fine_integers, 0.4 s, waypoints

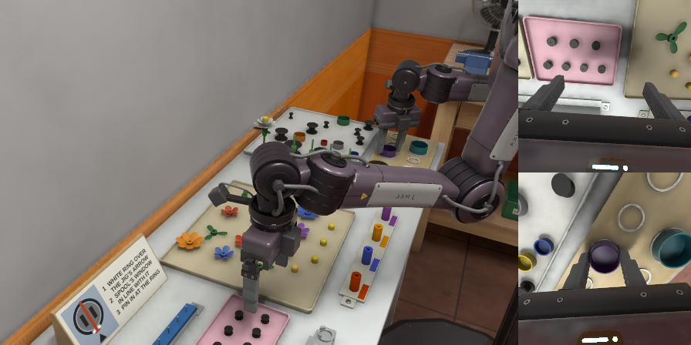R 327 -204 39, 6 -8 -100, -79 -62 0, 42. L 380 481 91, 0 0 -100, 0 -100 0, 110. Base. Camera 149 1059 662, 35 -79 -51, -90 -43 5
32701,-20396,3902,27842,-13510,1355,4179,37975,48139,9143,31400,0,-34,11000,0,0,0

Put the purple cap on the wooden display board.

32691,-20381,3849,27856,-13505,1370,5679,37956,48149,9150,31407,1,-17,11000,1,2,0
